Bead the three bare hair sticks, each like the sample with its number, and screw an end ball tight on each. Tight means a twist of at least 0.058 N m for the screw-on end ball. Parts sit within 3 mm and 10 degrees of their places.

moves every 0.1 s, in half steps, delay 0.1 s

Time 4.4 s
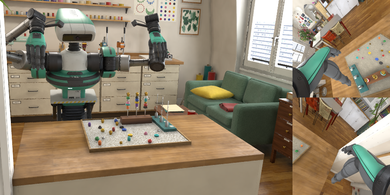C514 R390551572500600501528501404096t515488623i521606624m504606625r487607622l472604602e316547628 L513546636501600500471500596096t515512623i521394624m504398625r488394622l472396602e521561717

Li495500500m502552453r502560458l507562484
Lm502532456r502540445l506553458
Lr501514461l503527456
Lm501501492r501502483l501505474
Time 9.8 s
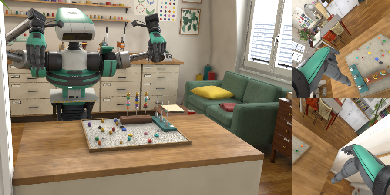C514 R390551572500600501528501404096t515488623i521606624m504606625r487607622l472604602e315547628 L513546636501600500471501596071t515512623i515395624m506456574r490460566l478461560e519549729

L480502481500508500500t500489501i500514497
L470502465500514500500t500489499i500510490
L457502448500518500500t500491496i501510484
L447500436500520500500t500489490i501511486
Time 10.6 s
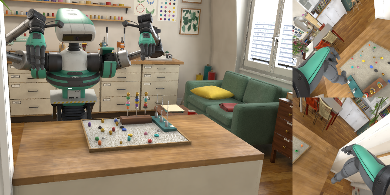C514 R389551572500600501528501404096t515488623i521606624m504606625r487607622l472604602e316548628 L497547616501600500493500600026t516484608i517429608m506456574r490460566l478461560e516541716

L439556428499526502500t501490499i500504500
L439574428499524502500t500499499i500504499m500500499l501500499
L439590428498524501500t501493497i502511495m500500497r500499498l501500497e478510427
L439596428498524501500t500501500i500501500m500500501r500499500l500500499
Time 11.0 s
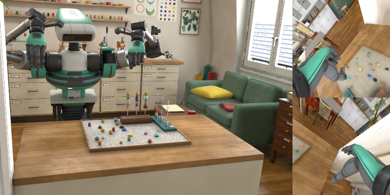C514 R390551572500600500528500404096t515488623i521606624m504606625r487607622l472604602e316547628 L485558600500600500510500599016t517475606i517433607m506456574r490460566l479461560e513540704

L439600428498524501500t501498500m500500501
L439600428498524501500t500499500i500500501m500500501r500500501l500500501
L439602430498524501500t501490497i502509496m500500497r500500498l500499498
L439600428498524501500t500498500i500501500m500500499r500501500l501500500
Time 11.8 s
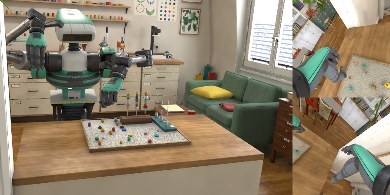C514 R390551572500600501528500404096t515488623i521606624m504606625r487607622l472604602e316548628 L461596570500600501543499590011t517471606i518435608m506457574r490460566l479461559e500551676

L477602477
L487598491498504499500
L496590501e477548477
L497578505e478542481
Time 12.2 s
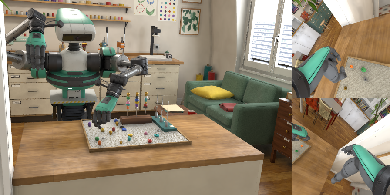C514 R390551572500600501528500404096t515488623i521606624m504606625r487607622l472604602e316547628 L456616564500600501548499588011t517472606i517434608m506457574r490460566l479461560e494561668

L499558504498500501500e479536483
L500540506
L500522506
L500510506
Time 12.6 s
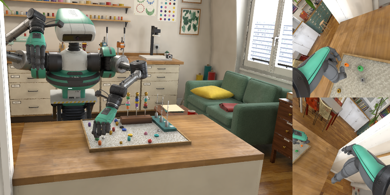C514 R390551572500600501528500404096t515488623i521606624m504606625r487607622l472604602e316547628 L456627564500600500548500587011t517472606i517434608m506457574r490460566l479461560e493566667

hold
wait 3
L498500507
hold
hold
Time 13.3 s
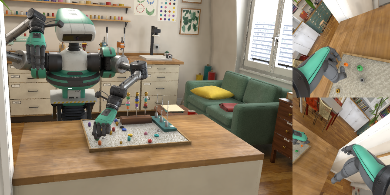C514 R390551572500600501528500404096t515488623i521606624m504606625r487607622l472604602e316547628 L456628564500600500548500588011t517472606i517434608m506457574r490460566l479461560e493567667

L498502507
L495514505
L491526507499500498500
L493534506
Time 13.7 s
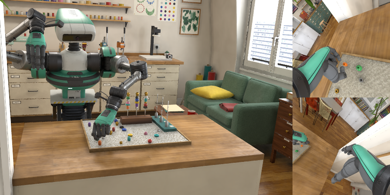C514 R390551572500600501528500404096t515488623i521606624m504606625r487607622l472604602e316547628 L456630565500600500548500588011t517472606i517434608m506457574r490460566l479461560e493567667

L495534505t500498500i500503500
L497528505t500495500i500505500
L497518505i501505500
L500510506i501505500
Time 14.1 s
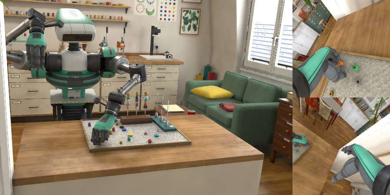C514 R390551572500600501528501404096t515488623i521606624m504606625r487607622l472604602e316547628 L455636565500600500548500587007t517469606i518437608m506457574r490460566l479461560e492570667

Li501505500
Lt500499500i500501499
Lt500501499i500502498r500500499
Lt500499498i500503497m500500497r500500497l500500498
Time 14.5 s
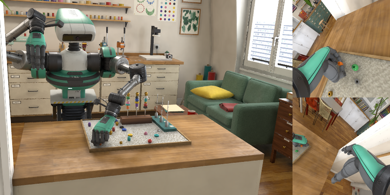C514 R390551572500600501528500404096t515488623i521606624m504606625r487607622l472604602e316547628 L455637565500600500548500587004t517467606i518440608m506457574r490460566l479461560e492571667

L499500504l501500497
Lt501497499i501504499m500500497r500500497
L499494504m500500497r500500497l501499497
L497486505m500500497r500500497
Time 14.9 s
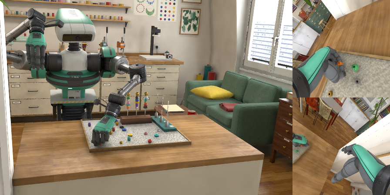C514 R390551572500600501528501404096t515488623i521606624m504606625r487607622l472604602e316547628 L455637565500600500548500588003t518467605i518441607m506456571r490460563l479461557e492571667

L500468508500502500500m500500497r500500497l500500498
L503450512m500500497r500500497l500500498
L512430522500506500500e502474501
L520414536500510500500m500500497r500499498l500499498
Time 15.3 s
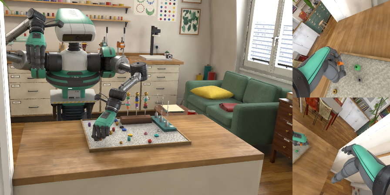C514 R390551572500600501528501404096t515488623i521606624m504606625r487607622l472604602e316547628 L456629566500600500549500587003t518466606i519441608m506456567r491460560l479460554e493569668

L536402554500516500500
L546402570500520500500
L553402579500524500500t499498499m500499499r499499499l500499499
L556404582502526499500e535482544
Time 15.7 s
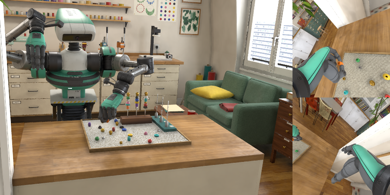C514 R389551572500600501528501404096t515488623i521606624m504606625r487607622l472604602e316547628 L463610576501600499559501581003t518466606i519441608m506456565r491459558l479459552e502561676

L556412584502526499500e531484543
L557428586502526501500e526490543
L557450586502526501500e523500539
L556470584502528501500e519502540
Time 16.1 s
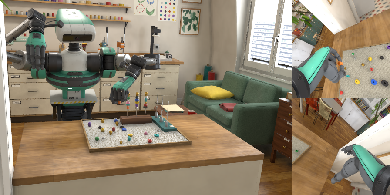C514 R390551572500600501528501404096t515488623i521606624m504606625r487607622l472604602e316548628 L475594592501600499572501569003t518466606i519441608m506455564r490459557l478459552e512557690

L556490584502528499500e518514535
L556494584502526499500e516512537
L557504586504526499500
L556502584502526501500
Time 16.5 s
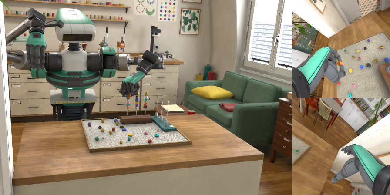C514 R390551572500600501528501404096t515488623i521606624m504606625r487607622l472604602e316547628 L486591609501600499584500555003t518466606i519441608m506455564r490459557l478459552e517558703

L556502584502526501500
L556502584502526501500
L556500584502528499500
L556502584502528499500
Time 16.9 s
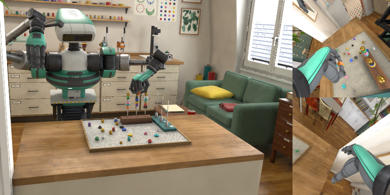C514 R390551572500600501528500404096t515488623i521606624m504606625r487607622l472604602e316547628 L497591625500600499592500539003t518466606i519441608m506455564r490459557l478459552e520561714

L556502584502526499500
L557504586502526501500
L557502586502526501500
L556502584502526499500
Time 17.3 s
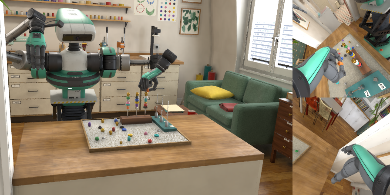C514 R390551572500600501528501404096t515488623i521606624m504606625r487607622l472604602e316547628 L509591641500600499598500521003t518466606i519441608m506455564r490459557l478459552e521563725

L553504579502524499500
L546510570502522499500
L536514554502518499500
L525520537502512499500
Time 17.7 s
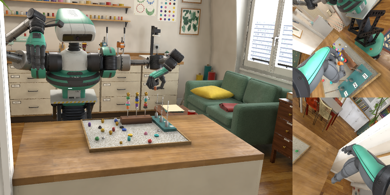C514 R390551572500600501528500404096t515488623i521606624m504606625r487607622l472604602e316547628 L519592656501600499600499506003t518466606i519441608m506455564r490459557l478459552e521564733

L514520521
L505514511
L499506504500502500500
hold
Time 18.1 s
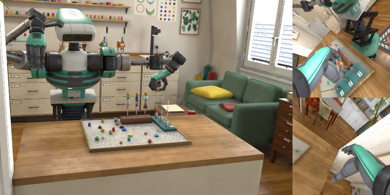C514 R390551572500600501528501404096t515488623i521606624m504606625r487607622l472604602e316547628 L522595659501600500600499502003t518466606i519441608m506455564r490459557l478459552e521565736

hold
hold
L501504502
L501510502
L501516502
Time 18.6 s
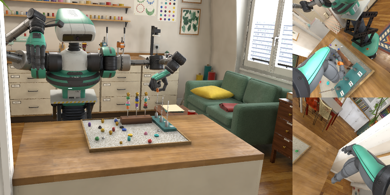C514 R390551572500600501528500404096t515488623i521606624m504606625r487607622l472604602e316547628 L522595659501600500600499501003t518466606i519441608m506455564r490459557l478459552e521565735

L499520502
L499526502
L499532502
L499542504
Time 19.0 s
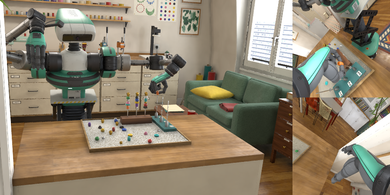C514 R390551572500600501528500404096t515488623i521606624m504606625r487607622l472604602e316547628 L522600659501600500600499501003t518466606i519441608m506455564r490459557l478459552e521565736

L499550502
L499554502
L499550502500500500500
L499540502
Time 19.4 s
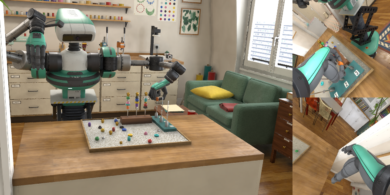C514 R390551572500600501528500404096t515488623i521606624m504606625r487607622l472604602e316547628 L522609659500600500600500501003t518466606i519441608m506455564r490459557l478459552e521566737

L499528502t500499499r500499500
L499516502t500499500i500501500
L497510503t500501500i500499500r500501500
Lt500502500r500501500
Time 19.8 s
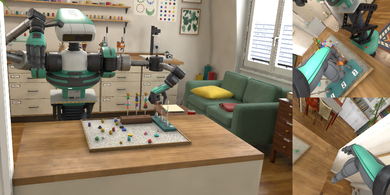C514 R390551572500600501528500404096t515488623i521606624m504606625r487607622l472604602e316547628 L522614659500600500600500501003t518467606i519441608m506455564r490458557l478459552e521567737

Lt500502500i500498499
L499500502t500503500i500497500
hold
Li500497500m500500501r500500501l500500501
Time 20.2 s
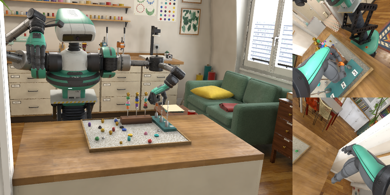C514 R390551572500600501528500404096t515488623i521606624m504606625r487607622l472604602e316547628 L522615659500600500600500501008t518470606i519438608m506455564r490459557l478459552e520567737

Lt499500500i499498500m500501505r500501503
L499496502t499504500i498494500m500500506r500501506l501502506
L499488502t499506501i498493500m500500506l501502505
L499472502m500500505l500500503
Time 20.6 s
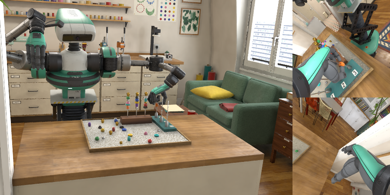C514 R390551572500600501528500404096t515488623i521606624m504606625r487607622l472604602e316547628 L522614659500600500600500501012t517472606i517434608m506456569r490460562l479460555e520567737

L499452502t500503500m500501504r500500502l500500502
L499432502r500500502l500500502
L496418501
L488420495502500499500r500499502e506484455
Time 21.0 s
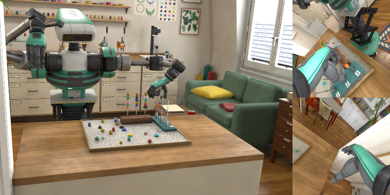C514 R390551572500600501528500404096t515488623i521606624m504606625r487607622l472604602e316547628 L522603659500600500600500501018t517477606i517429608m506457574r490460565l479460558e521566737

L475430484e506482446
L458450468504500501500l500501501e506482438
L442474456506500500500
L433488446508500500500
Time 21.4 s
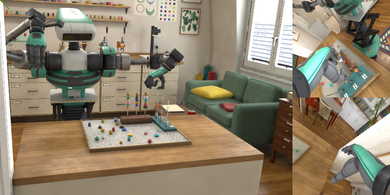C514 R389551572500600500528500404096t515488623i521606624m504606625r487607622l472604602e315547628 L516590654500600502600500501018t517477606i517429608m506457574r490459566l478461559e521563732

L426498442508502500500
L423508440508500500500
L423518440506500500500e490492411
L423536440506500500500e486494411
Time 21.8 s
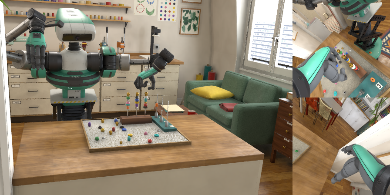C514 R390551572500600501528500404096t515488623i521606624m504606625r487607622l472604602e316547628 L501590642501600508600499501018t517477606i517429608m506457574r490459566l478461560e521562719

L425554440506500500500
L425574440506500500500
L426590442506500500500
L434600448504500501500
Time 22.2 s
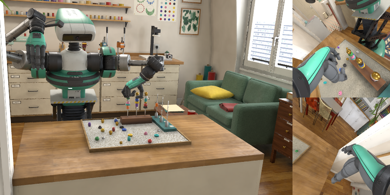C514 R390551572500600500528500404096t515488623i521606624m504606625r487607622l472604602e316547628 L486602629501599514600499500018t517477606i517429608m506457574r490459566l478461560e519562706

L445602457504500501500e469530424
L460596469e470528438
L477582484
L488564495
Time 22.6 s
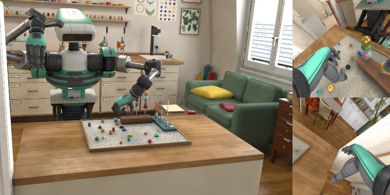C514 R390551572500600501528500404096t515488623i521606624m504606625r487607622l472604602e316547628 L476621620501598518600499500018t517477606i517429608m506457574r490459566l478461560e514567694

L496544501
L499526502
L501512504500500500500
hold
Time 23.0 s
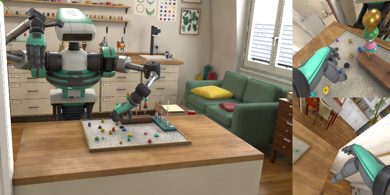C514 R390551572500600501528501404096t515488623i521606624m504606625r487607622l472604602e315547628 L475629620500599517600500500018t517477606i517429608m506457574r490459566l478461560e513571692

L499502504
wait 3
L499514513500498500500
L501530518
L501540518
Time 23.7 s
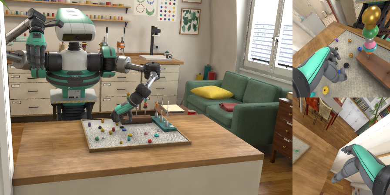C514 R390551572500600501528500404096t515488623i521606624m504606625r487607622l472604602e315547628 L475630620500599517600500500018t517477606i517429608m506457574r490459566l478461560e513571692

L501540510498500501500t500497500i500503500
L499532504t501495500i501505500
L499522502i501505500
Lt500497500i500505500
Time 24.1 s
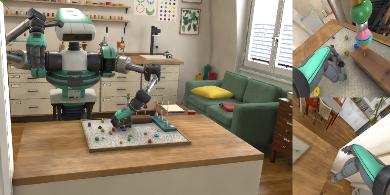C514 R390551572500600501528500404096t515488623i521606624m504606625r487607622l472604602e315547628 L476637622500599517600500501015t517474606i517432608m506457574r490459566l478461560e514574694

Li501505500
L499508504i501505500
L499508504t499501500i500501500
Lt500499500i500501499m500500499r500500499l501499499
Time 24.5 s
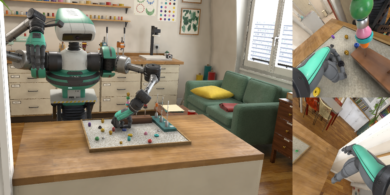C514 R389551572500600500528500404096t515488623i521606624m504606625r487607622l472604602e315547628 L475638622500599516600500501011t518472606i518437608m506457574r490459566l478461560e514574694

Lt500498499i500502499m500500497r500500497l501500497
hold
L499500504t500497500i500504500m500500497r500500497l501500497
L499488504m500500497r500500497l501500497e492496479
